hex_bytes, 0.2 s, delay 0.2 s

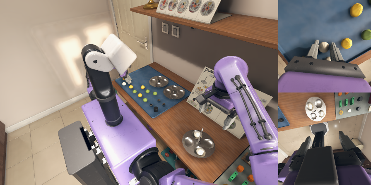R 239 465 359, 0 100 0, 55 0 -84, 94. L -175 834 1134, 42 91 -4, -9 0 -100, 40. Base. Camera 863, -7 66 75, 99 10 0

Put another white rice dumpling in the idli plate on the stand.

8008008008008008000007FD7FD8048008008009FC800800800
